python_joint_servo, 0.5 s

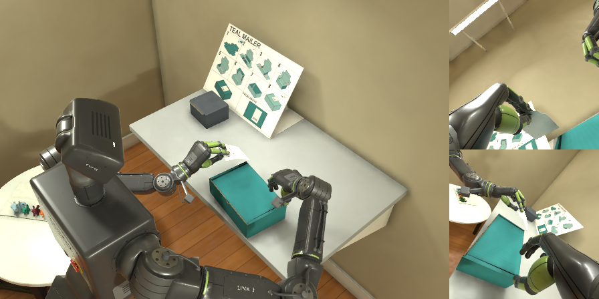R joints 61 38 -56 85 97 -63 -43, 536 -96 940, 5 21 -98, 24 95 22, 42, tips 15 19 124, 23 75 125, 6 75 125, -10 40 66, -21 39 59. L joints 7 33 -39 112 95 39 -73, 524 150 947, 94 -10 -31, -31 4 -95, 0, tips 15 -40 124, 25 -50 126, 7 -51 125, -10 -43 56, -22 -42 51. Torso joints 415. Base. Camera -168 -710 2047, 45 55 -70, 77 -64 -1
right.servo_j([1.064, 0.659, -0.974, 1.477, 1.700, -1.106, -0.743])
right.gripper.move(0.042)
right.move_thumb(0.015, 0.019, 0.124)
right.move_index(0.023, 0.075, 0.125)
right.move_middle(0.006, 0.075, 0.125)
right.move_ring(-0.010, 0.040, 0.066)
right.move_little(-0.021, 0.039, 0.059)
left.servo_j([0.119, 0.581, -0.674, 1.948, 1.662, 0.684, -1.280])
left.gripper.move(0.000)
left.move_thumb(0.015, -0.040, 0.124)
left.move_index(0.025, -0.050, 0.126)
left.move_middle(0.007, -0.051, 0.125)
left.move_ring(-0.010, -0.043, 0.056)
left.move_little(-0.022, -0.042, 0.051)
torso.move(0.415)
base.move(0.000, 0.000, 0.000)

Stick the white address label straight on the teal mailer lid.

right.servo_j([1.064, 0.657, -0.973, 1.470, 1.702, -1.108, -0.749])
right.gripper.move(0.041)
right.move_thumb(0.015, 0.018, 0.124)
right.move_index(0.023, 0.076, 0.125)
right.move_little(-0.022, 0.039, 0.059)
left.servo_j([0.119, 0.301, -0.840, 1.931, 1.600, 0.754, -1.535])
left.move_thumb(0.015, -0.047, 0.122)
left.move_index(0.022, -0.045, 0.124)
left.move_middle(0.006, -0.049, 0.124)
left.move_ring(-0.011, -0.043, 0.056)
left.move_little(-0.021, -0.041, 0.052)
